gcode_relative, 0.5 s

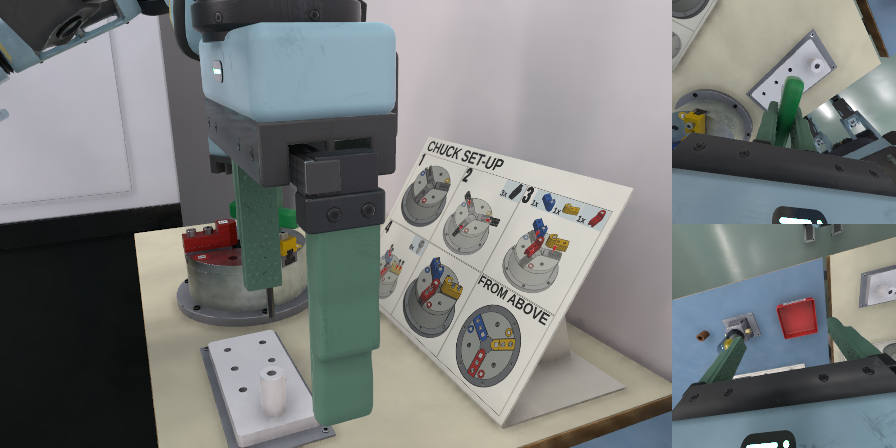R 312 -388 300, 0 0 -100, 0 100 0, 110. L 387 -10 218, 1 0 -100, -81 -59 0, 17. Base. Camera 255 -598 413, 34 89 -31, 93 -36 -2

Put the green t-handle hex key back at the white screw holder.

T2 G91 G1 X-17.7 Y-68.9 Z-9.4 A-0.5 B0.7 C46.9 S0.0
